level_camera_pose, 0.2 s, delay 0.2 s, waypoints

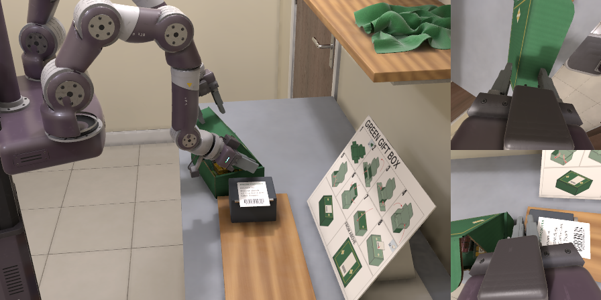R 56 780 1315, 75 59 29, 36 0 -93, 9. L -53 707 1491, 34 94 -1, -88 31 -36, 56. Base. Camera 1768, -1 49 87, 100 2 0
R514695579575559529536500407009 L487677623534594499412531464056 B500500500

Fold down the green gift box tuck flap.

R520691580520598507536500407004 L484680622533594498412530463056 B500499500
